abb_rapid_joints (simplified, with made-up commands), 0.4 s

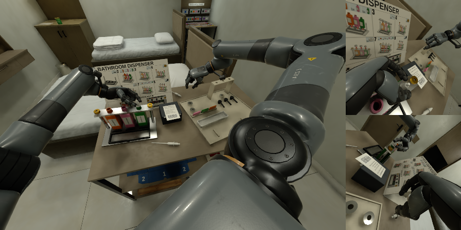R joints 87 105 -105 82 164 -55 -96, 525 -508 155, 29 9 -95, 52 82 24, 14, tips 17 25 124, 25 67 125, 6 44 75, -13 40 67. L joints 78 12 -53 47 118 -76 17, 567 -170 177, -80 -37 -47, -55 76 34, 12, tips 17 -27 124, 25 -66 125, 6 -44 68, -13 -40 62. Torso joints 611. Base. Head -38 48. Camera 113 -49 564, 53 -41 -74, -61 -79 0
T_ROB_R: MoveAbsJ [86.8,105.4,-105.1,82.4,164.2,-55.0,-96.1], v10, fine, tool0;
T_ROB_R: g_MoveTo 13.7;
T_ROB_R: Set_thumb [16.7,25.4,124.0];
T_ROB_R: Set_index [25.3,67.3,125.2];
T_ROB_R: Set_middle [5.6,43.8,75.5];
T_ROB_R: Set_ring [-13.1,40.2,66.6];
T_ROB_L: MoveAbsJ [78.4,12.4,-53.0,46.5,117.9,-75.6,16.9], v10, fine, tool0;
T_ROB_L: g_MoveTo 12.1;
T_ROB_L: Set_thumb [17.0,-26.6,123.6];
T_ROB_L: Set_index [25.2,-66.0,125.2];
T_ROB_L: Set_middle [5.6,-44.4,68.4];
T_ROB_L: Set_ring [-13.2,-40.4,61.6];
Set_torso [610.5];
Set_base [0.0,0.0,0.0];
Set_head [-38.0,48.0];

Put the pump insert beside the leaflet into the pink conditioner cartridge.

T_ROB_R: MoveAbsJ [79.0,100.4,-98.5,78.0,164.3,-54.8,-103.0], v80, fine, tool0;
T_ROB_R: g_MoveTo 13.8;
T_ROB_R: Set_thumb [16.6,25.3,123.9];
T_ROB_R: Set_index [25.6,67.6,125.2];
T_ROB_R: Set_middle [5.6,44.2,75.2];
T_ROB_R: Set_ring [-13.3,40.2,66.7];
T_ROB_L: MoveAbsJ [79.1,13.0,-52.5,47.6,118.0,-76.0,18.2], v40, fine, tool0;
T_ROB_L: g_MoveTo 12.3;
T_ROB_L: Set_thumb [17.4,-26.3,123.6];
T_ROB_L: Set_index [25.6,-65.7,125.2];
T_ROB_L: Set_middle [5.6,-43.4,74.9];
T_ROB_L: Set_ring [-13.2,-40.0,66.1];
Set_torso [611.7];
Set_base [0.1,0.0,0.0];
